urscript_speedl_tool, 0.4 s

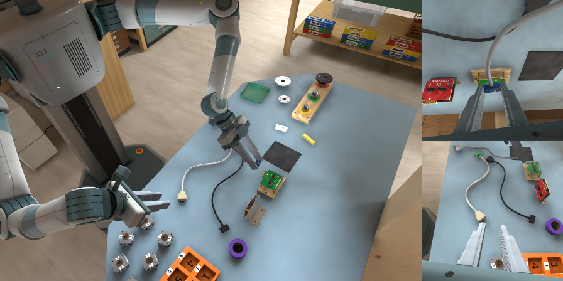R -185 725 372, 44 79 43, 71 0 -71, 28. L 119 801 551, 54 75 -38, 51 6 86, 31. Camera 887, -4 77 63, 100 5 0

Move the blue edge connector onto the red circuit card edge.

speedl(in_tool([0.001, -0.001, -0.001, 0.00, 0.00, 0.00]), a=5) # right
rq_move(199) # right
speedl(in_tool([-0.064, -0.059, -0.098, 0.04, -0.07, -1.24]), a=5) # left
rq_move(253) # left
